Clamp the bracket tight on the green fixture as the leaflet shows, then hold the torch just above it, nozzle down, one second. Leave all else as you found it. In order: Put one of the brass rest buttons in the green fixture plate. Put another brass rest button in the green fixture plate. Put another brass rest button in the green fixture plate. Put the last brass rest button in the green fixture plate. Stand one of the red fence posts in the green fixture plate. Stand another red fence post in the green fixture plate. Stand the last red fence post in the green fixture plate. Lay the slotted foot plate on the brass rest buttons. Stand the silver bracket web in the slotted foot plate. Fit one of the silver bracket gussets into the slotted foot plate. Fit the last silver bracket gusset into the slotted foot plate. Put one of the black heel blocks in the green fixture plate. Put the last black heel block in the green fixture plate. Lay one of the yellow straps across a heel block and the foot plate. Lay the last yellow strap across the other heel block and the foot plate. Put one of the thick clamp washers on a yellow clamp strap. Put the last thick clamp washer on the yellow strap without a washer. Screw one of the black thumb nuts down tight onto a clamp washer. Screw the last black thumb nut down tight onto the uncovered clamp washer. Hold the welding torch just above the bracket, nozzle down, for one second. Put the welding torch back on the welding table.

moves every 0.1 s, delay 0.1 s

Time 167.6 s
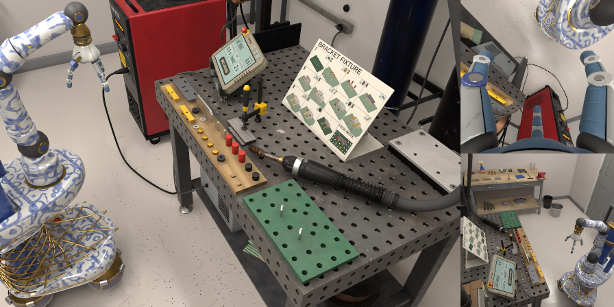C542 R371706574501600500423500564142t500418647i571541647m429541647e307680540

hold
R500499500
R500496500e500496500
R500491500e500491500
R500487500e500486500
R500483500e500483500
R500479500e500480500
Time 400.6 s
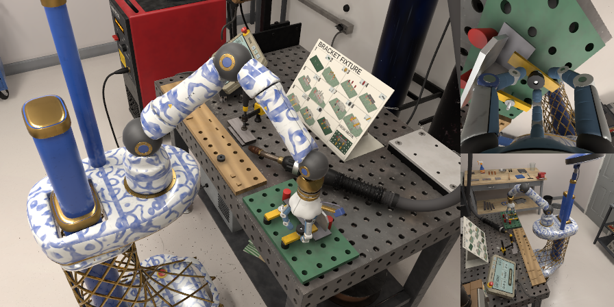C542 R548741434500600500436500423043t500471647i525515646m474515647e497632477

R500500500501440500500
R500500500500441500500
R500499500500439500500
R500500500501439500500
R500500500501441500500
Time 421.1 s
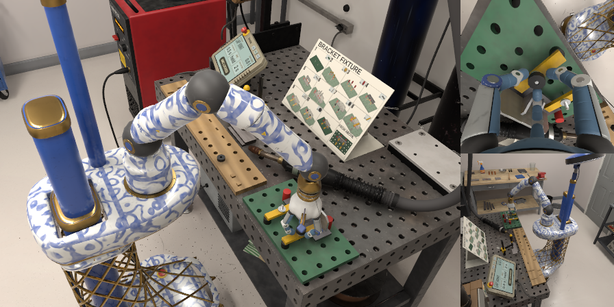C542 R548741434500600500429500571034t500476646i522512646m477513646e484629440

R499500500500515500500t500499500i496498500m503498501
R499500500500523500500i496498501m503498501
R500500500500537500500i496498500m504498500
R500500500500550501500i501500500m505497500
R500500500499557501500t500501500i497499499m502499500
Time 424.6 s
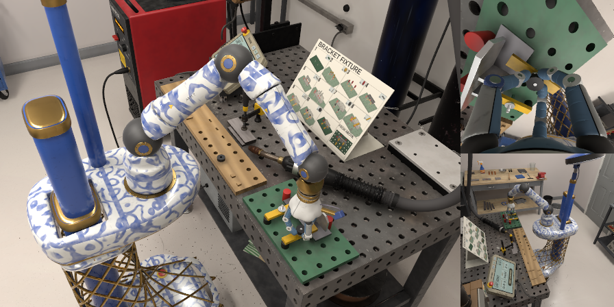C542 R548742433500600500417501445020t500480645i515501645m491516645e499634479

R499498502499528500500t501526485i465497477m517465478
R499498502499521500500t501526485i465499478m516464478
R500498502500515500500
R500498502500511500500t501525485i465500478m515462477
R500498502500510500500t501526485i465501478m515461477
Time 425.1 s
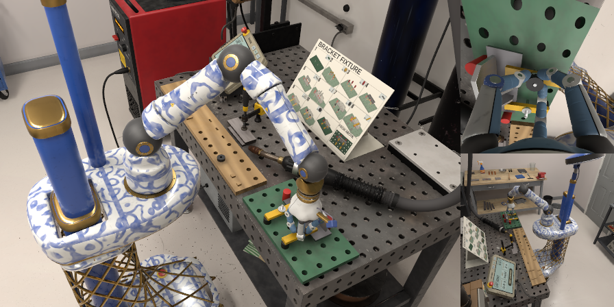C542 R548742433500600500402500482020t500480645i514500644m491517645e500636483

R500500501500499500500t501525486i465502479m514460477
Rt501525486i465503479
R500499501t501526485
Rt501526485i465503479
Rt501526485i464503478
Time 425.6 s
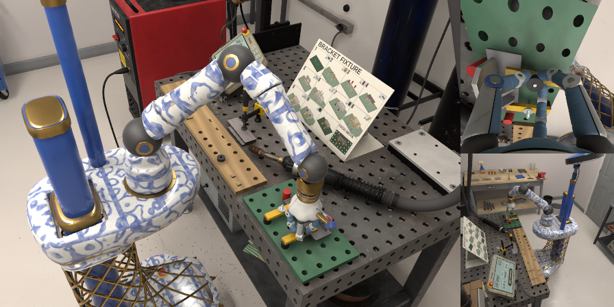C542 R548742433500600500401500484019t500480645i513502644m491517645e500636483

Rt501521489i470497481m517467480
R499499501500499500500t500508497i488498495m509487494
R500498501500497500500t500499500i501500500m499500500
R500498501500494500500t500499500i501501500m499501500
R500496501500492500500t500499500i500502500m498500500
R500489501500494500500t500498500i500502500m498500500
R499482502500497500500t500495500i504505500m494501500
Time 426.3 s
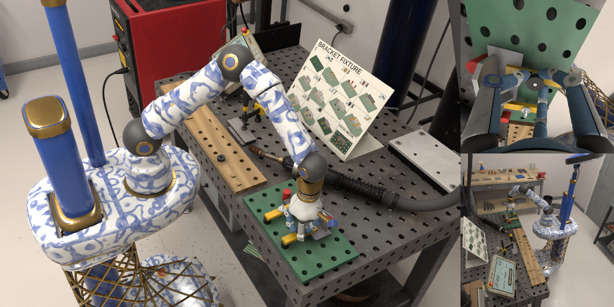C542 R548741433501600500403500475025t500477646i517502645m490519645e499635482

R494482508500493500500t500490500i511511500m485501501
R488486517500485500500t500492501i511511501m486498501
R481493530500475501500t500497501i507508501m490497501
R475498539500468501500
R472499544500464501500t500501500m498498500
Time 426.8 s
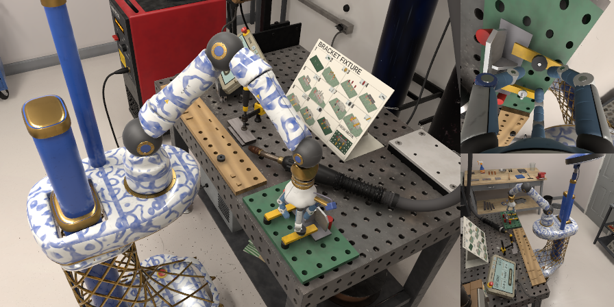C542 R543734440501600500411501455045t500468647i527513646m475517646e492628485

R471499544500463501500i500501500
R471500545500463501500
R471500545501462501500
R470500545501462501500
R470500544500463501500
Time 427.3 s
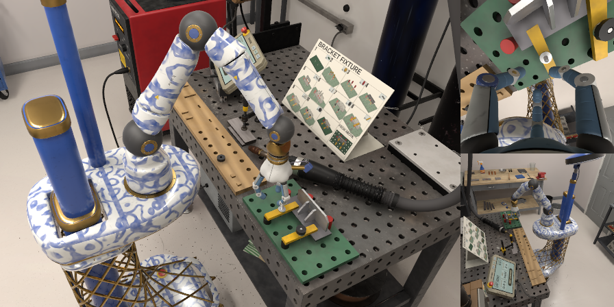C542 R528735463501600500457500410045t500469647i527515646m474515646e475616489

R471500544500463501500
R471500545501463501500
R471500545501462501500
R472500544501463501500
R471500545500463501500
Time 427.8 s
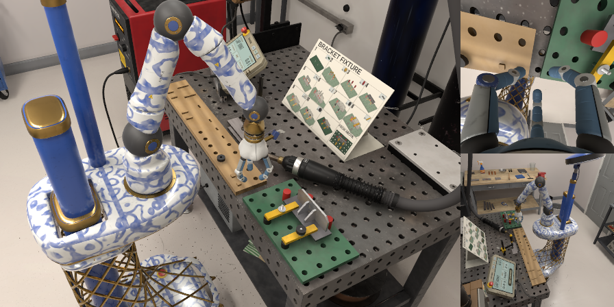C542 R513735486501600500524499403045t500469647i527515646m473515646e461610489

R471500545500463501500
R470500545501463501500
R472500544501464501500
R474500540501465501500
R478502535501468501500
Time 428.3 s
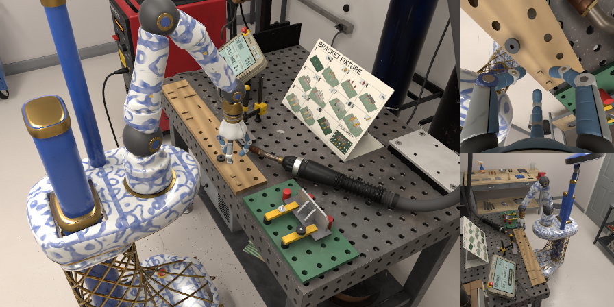C542 R498735510501600499580499439045t500469647i527515646m473515646e452608490

R484508525501479501500
R491515514501490501500
R496516506
R499513501
R500509500
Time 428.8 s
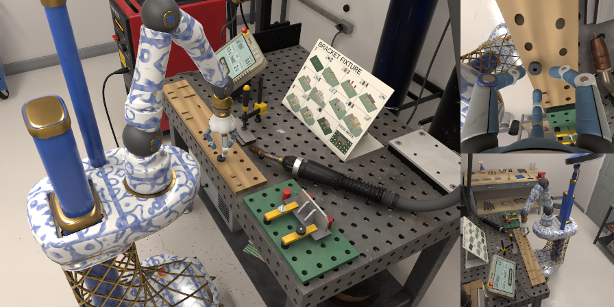C542 R490740521500600499595500469045t500469647i527515646m473515646e454610496

R500507500
hold
hold
hold
hold
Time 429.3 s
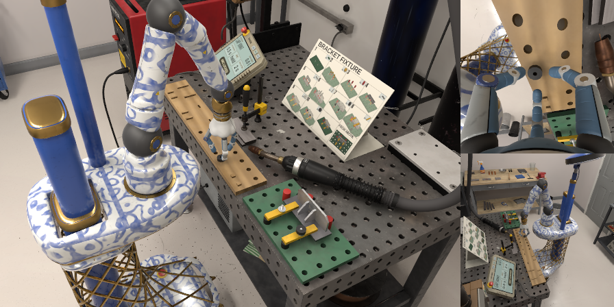C542 R490743521500600500595500468045t500469647i527515646m473515646e456611498

hold
R499505499500504500500t500505500i496498500m504498500
R498510499500507499500
R498513499500507499500t500505500
R498513499500505500500t500505500i496498500m504498500
R499510499500503500500t500505500i496498500m503498500
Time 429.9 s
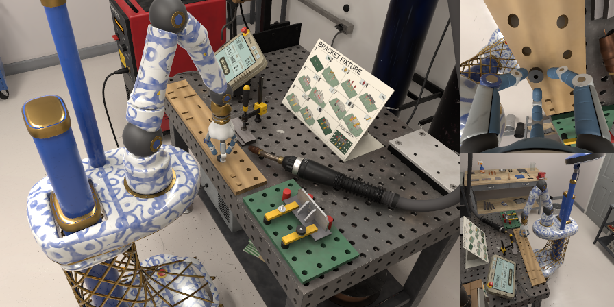C542 R489747521500600500592500461036t500475647i523513646m477514646e458613502

R500507500t500505500i496498500m503498500
Rt500505500i496498500m504498500
Rt500505500i496498500m504498500
R500500500t500503500i496498500m504498500
Rt500503498i497498498m503498498
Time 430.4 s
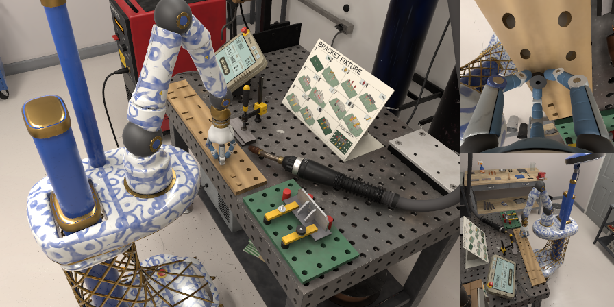C542 R489750521500600500591500459026t500481647i519511647m481512647e460614503

Rt500507496i491494495m509494495
Rt500512494i485491492m515491492
R500498500t500512494i484491492m516490492
R500489500i485492492
R500477500
R502464497
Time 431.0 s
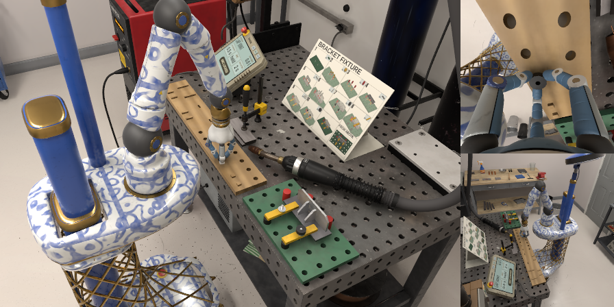C542 R489748521500600500591500459023t500483646i517510646m482511646e458613502

R506457493500497500500
R512466484500482501500
R517480476500465501500
R523492469499455500500
R526497465499452500500
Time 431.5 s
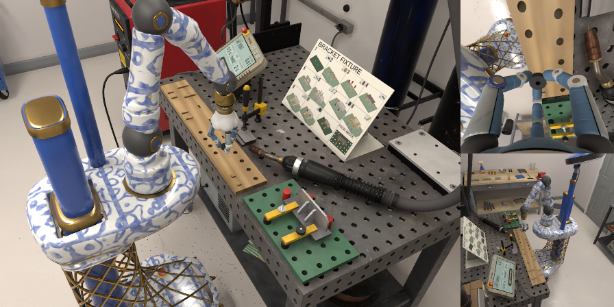C542 R494732515500600501599500483023t500483646i517510646m482511646e449607487

R527499462500451500500
R527499462500452500500
R527499462500452500500
R527499462499451499500
R527500462500451499500
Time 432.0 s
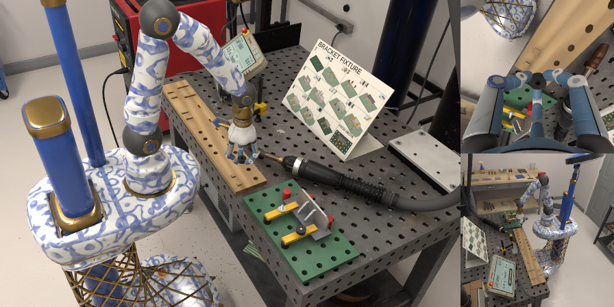C542 R507731496500600501577500564023t500483646i517510646m482511646e455608483

R526500462500452500500
R527499462500451500500
R527499462499451499500
R527499462500452499500
R527499462500452499500e520508488
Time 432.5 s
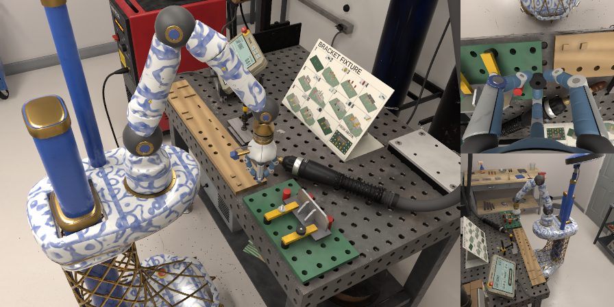C542 R521730476499600501500499600023t500483646i517510646m482511646e465610478

R526499463500453499500
R525500466500454499500
R519503473500464499500
R513507481500476499500
R506510491500488499500
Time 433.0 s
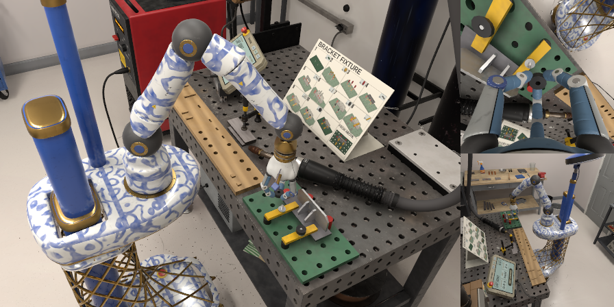C542 R535731457499600501426499567023t500483646i517510646m482510646e476616469

R502511497499496499500
R500509500
R500507500
hold
hold
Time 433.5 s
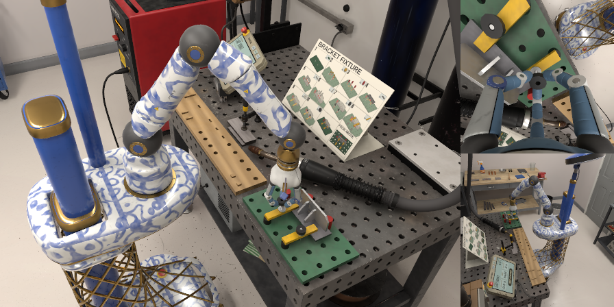C542 R536735456500600500422500562023t500483646i517510646m482510646e479617469

hold
Rt500511495i486493493m516491491
hold
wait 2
R500500500
R502501500
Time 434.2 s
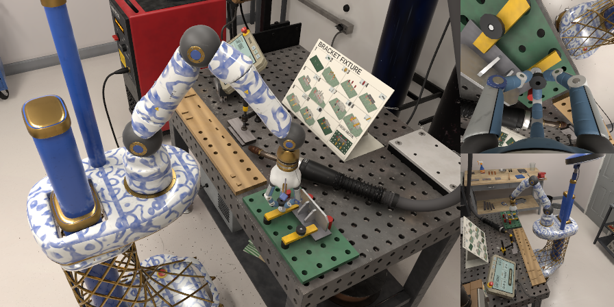C542 R536736456500600500422500562023t500483646i517510646m482510646e479617469

R503502501
R502502501
R501503500
R501504500
R501505500
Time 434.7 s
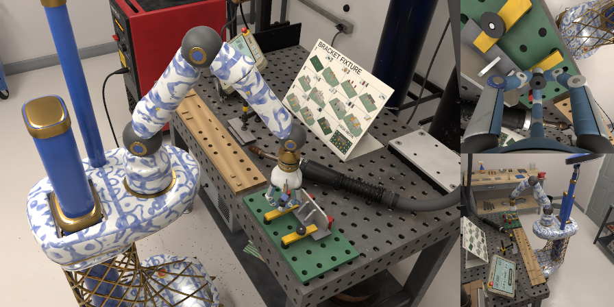C542 R537737456500600500422500562023t500483646i517510646m482510646e480618469

R500505500
R499504500
R500504500
R500504500
R500505500
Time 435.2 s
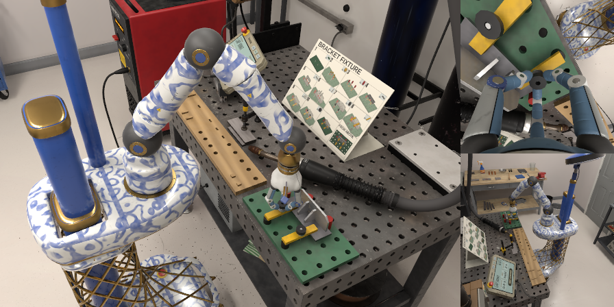C542 R537739456500600500422500562023t500483646i517510646m482510646e482619468

R499504500
R500500500
hold
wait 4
R500500500500501500500
R499500500500507500500t499518491i477489486m524486485
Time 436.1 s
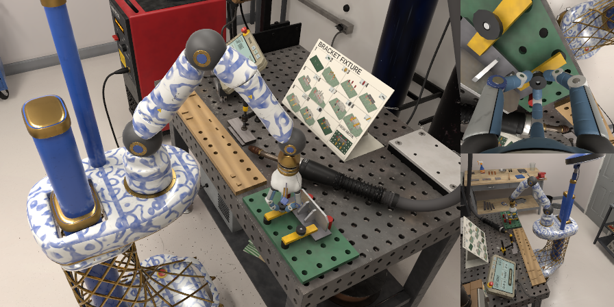C542 R537740456500600500422500562023t500483646i517510646m482511645e482619468

R499500500500517500500t499524486i470484479m531482478
R500500500500535500500m531482477
R500500500500551500500t499524486i470485479m532481477
R500500500500558501500t499524486
R500500500500560501500
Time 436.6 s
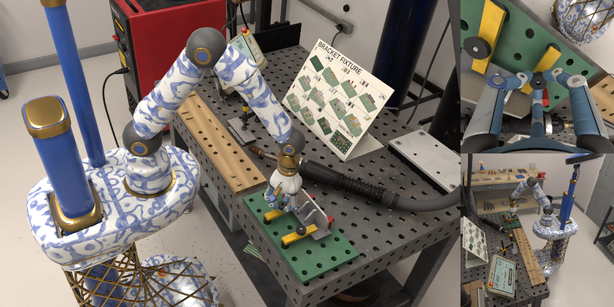C542 R537740456500600500457500590021t500484645i517509645m483511645e483619471

R501500500499561500500
R501500500499561500500e504503520
R502500499499560500500t499523486i468486478m530480477
R502500499500560500500
R502500499499560500500
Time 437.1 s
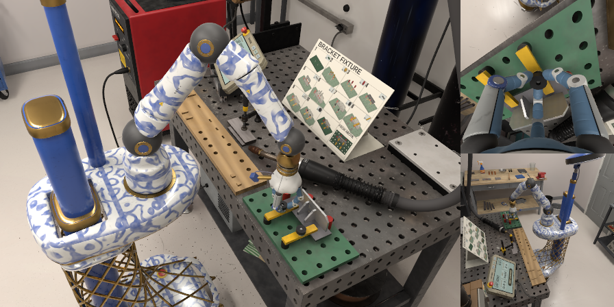C542 R537740456500600500560500580021t500484645i518508645m484511645e484621480

R502500498499560500500
R502500498499560500500
R502500497499560499500i467488478e505509520
R502500496499560499500
R502499496499561500500
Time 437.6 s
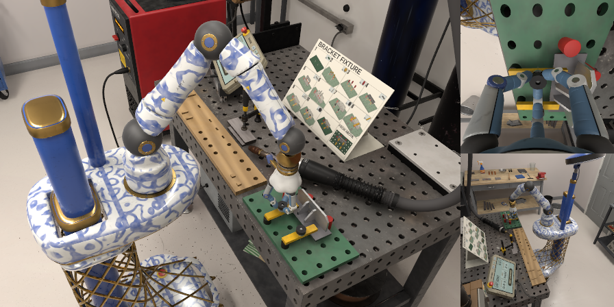C542 R536740457500600500599500485021t500483646i518508645m484511645e486624489

R502500496499561500500
R502500496499561500500e506513521
R501499495499561499500e506514522
R501499495499559499500t500525486i468490479m529481478e506515521
R500500495499560500500
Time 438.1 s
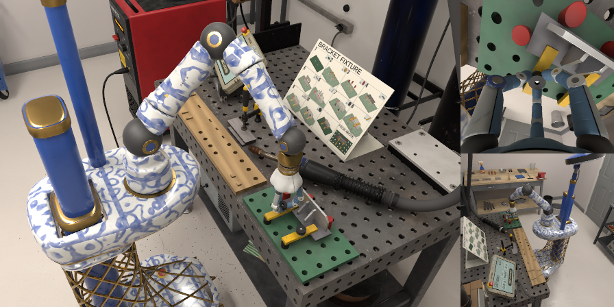C542 R537740457500600501522501403021t500481646i516507645m483509645e489631502

R500500496499560500500
R499499496499561500500
R499499496499561500500i471489480m532484477
R499500496499561500500t499526485i472488481m533485477e506520519
R499499497499560500500e506521519
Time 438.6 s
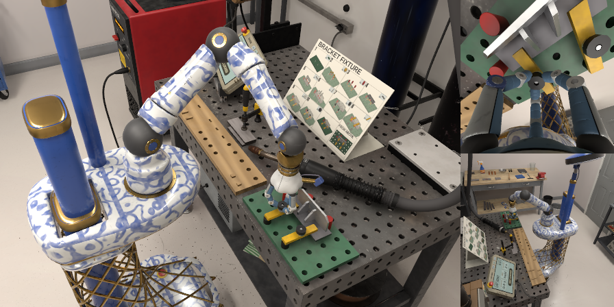C542 R537740456500600501432500427022t500482646i513510645m480507646e491637509

R499499497499560500500t499526485i474486481
R499500497499559500500
R499500498499560500500e505520513
R500499498500556500500t499524486i474484480m535485476
R500499499500537500500
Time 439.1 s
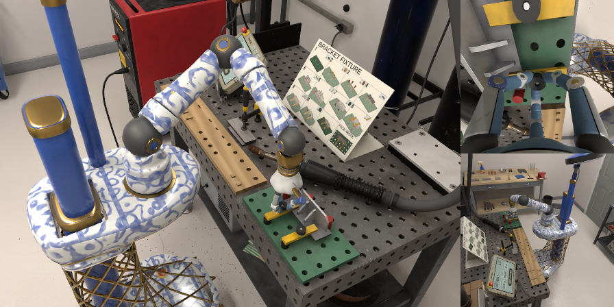C542 R537740456500600500403500525021t500484645i513511645m479509646e494647517

R500499499500514500500t499523487i473483480
Rt499522487i472483479
Rt499522487
R500500500500500500500t499522487m534482475
Rt499522487
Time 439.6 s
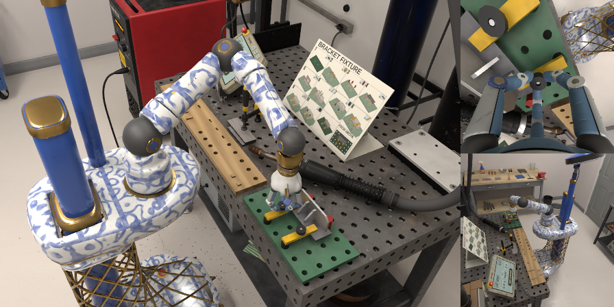C542 R537740456500600501417500555021t500484645i515510645m481511646e494650519

Rt499522487
Rt499522486
R500500500500500500500t499522487
Rt499522487
Rt499522487
Rt499522487
Rt499521488i473485481m532483478
R500500499500499500500t499511495i486492493m517491492
R500499499499496500500t500499500i499500500m501500500
R500499499499494500500i501500500m499500500
R500500499499492500500t500499500i501500500m499501500
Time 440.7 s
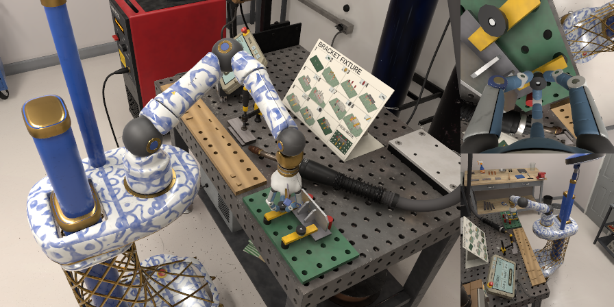C542 R537740456500600501416500553023t500483646i516511646m480511646e494650519

R500500499500487500500t500499499i502500499
R500500499500481500500t500497499i503501499m499502499
R500500500500469501500t500489500i507503500m495504499
R500500500500454501500i507503501m494505500e498488491
R500499500500446500500t500493501m495504500
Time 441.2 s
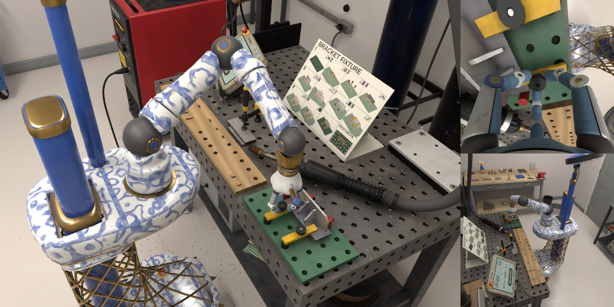C542 R537741456500600500401499517036t500475645i521513645m475514646e494645516

R500499500500442500500i503501501m499501501
R500499500500442500500t500499501m502499501e495483486
R500500500500443500500
R500500500500442500500
R499499500501443500500
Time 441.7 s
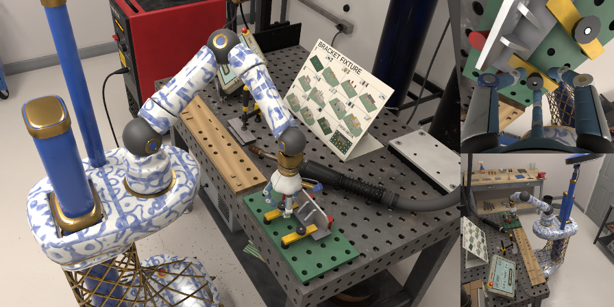C542 R537741456500600500435500424043t500471647i525514647m474516647e491636508

R500499500501442500500i501500500e496485483
R500500500500442500500
R500500501500443500500
R500500500500442500500
R500499499500442500500
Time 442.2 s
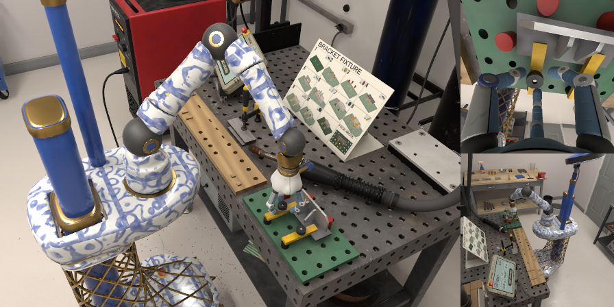C542 R537740456500600500533500406043t500471647i526514647m474515647e489629498

R500500500500443501500
R499500500500443501500
R500500501501443500500e496492483
R500499500501442500500
R500499500500442500500
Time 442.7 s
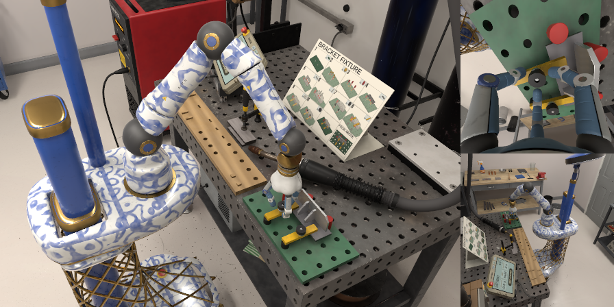C542 R537740456500600500598500480043t500471647i526514647m474515647e486624489

R500500500500442500500
R499500501501443500500
R500500500501442500500
R500500500500442500500
R500500500500442500500e497497487
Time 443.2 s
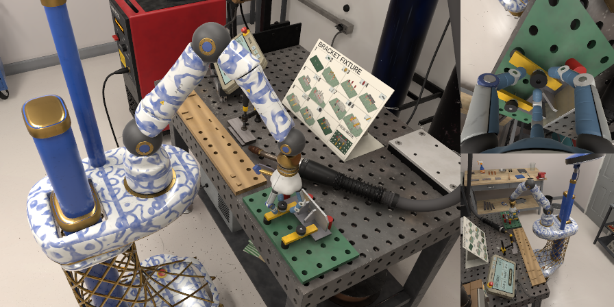C542 R537740456500600500566500575043t500471647i526514647m474515647e484621478

R500499501500442500500
R500500501501442500500
R500500500501442500500
R500500500500443500500
R500499500500443500500
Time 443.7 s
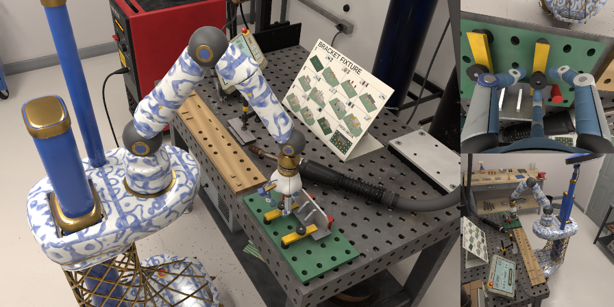C542 R537741456500600500468500595043t500471647i526514647m474515647e483620471

R500499500501457500500
R500500500501479500500
R500500500
hold
Rt500501500i499500500m501499500
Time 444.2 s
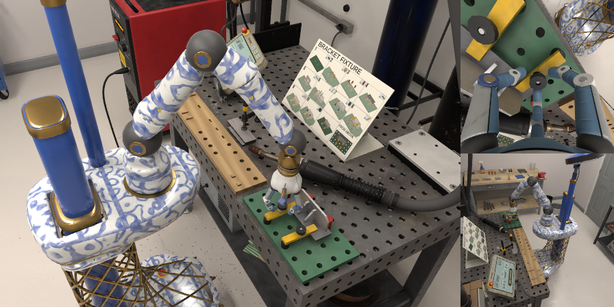C542 R537740456500600500427500568043t500471647i526514647m474515647e483620467

Rt500505500i496498500m505497500
R500500500500501500500t500505500
R499500500500503500500t500505500i496498500m505497500
R499500500500504500500t500505500i496498500m505497500
R500500500500506500500t500505500i496498500m505497500
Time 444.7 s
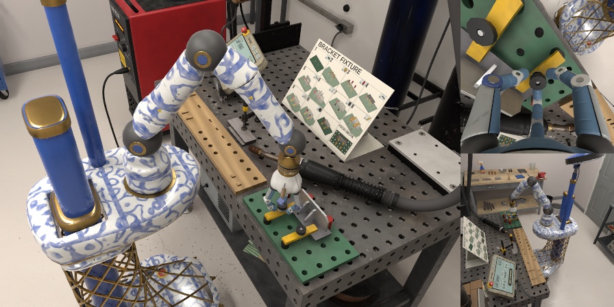C542 R537740456500600500430500571031t500477647i521512647m480512647e482619467

R500500500500508500500t500505500i496498500m501499499
R500500500500513500500t500505500i496497500e501500508
R500500500499519500500t500503500i499500500
R500500500499532500500t500510495i487493493m516489492
R500500500500547500500t500518490i477488486m526484485
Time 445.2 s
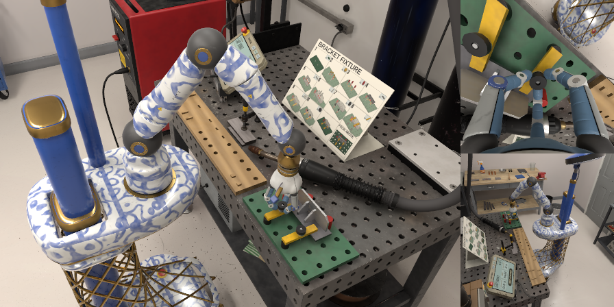C542 R537740456500600500449500586026t500481647i519510647m480512647e483620470

R500500499500556500500t500520489i473486483m528483483
R500499499499560500500t500521488i471485481m529482481
R500499500499561501500t500523486i467484477m531481478
R500499499500560500500t500525485i466483475m531481477
R500499499500560500500i465484475
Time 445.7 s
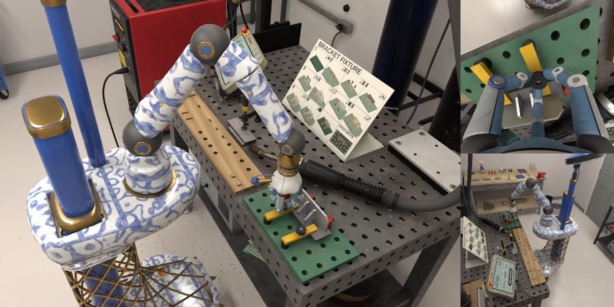C542 R537741456500600500556500583022t500483646i519509646m485511646e484621478

R500499499499560500500m530481478e504505520
R501499500499560500500
R501499499499560500500i465486476m529480478
R502499499500560500500
R502499499499560500500
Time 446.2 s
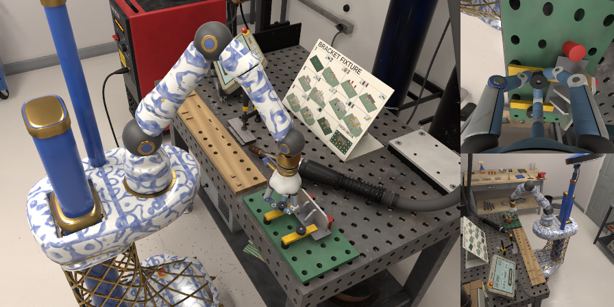C542 R536741456500600500600500500022t500483646i520508646m485510646e486623486

R502499498499560500500i464486475e504510522
R502499498499560499500
R502499497499560499500i464487475m529482479
R502499497499560500500
R502499497499560500500e507515522
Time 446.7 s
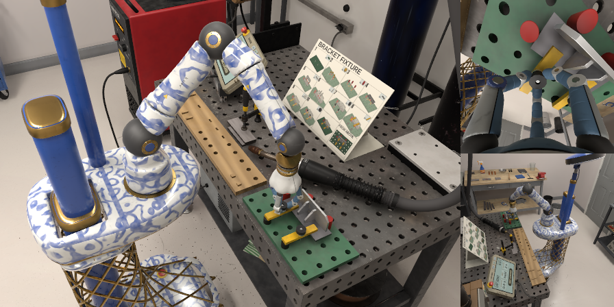C542 R536741457500600500547500412022t500482646i519508646m484509646e488628497

R502499496499560500500
R502499496499560499500
R501499495499561499500t501526484i467486477m532485478e505517520
R501499496499560500500e506519520
R500499496499560500500m535487477e506519518
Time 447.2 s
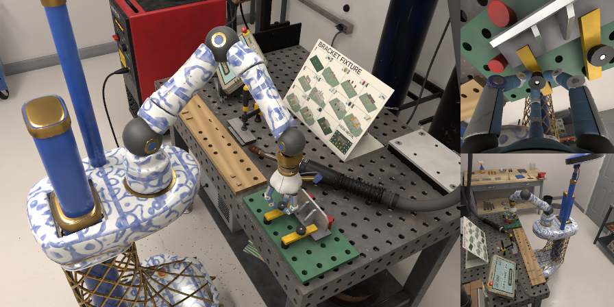C542 R537741457500600501445500417022t500482646i516510646m481507646e491636507

R500498496499561500500e505518516
R500498496499561500500i470483477e505518515
R500499496499561500500e505519514
R500498496499560500500e504518513
R500498496499545500500e503514509
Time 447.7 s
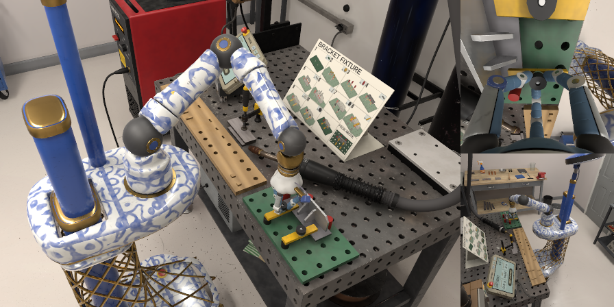C542 R537741457500600501402499521022t500483645i516511646m481509647e494647517

R500498496499523500500i469482477m535486476
hold
hold
R500500499500500500500
Rt500523486i468481476m535485476
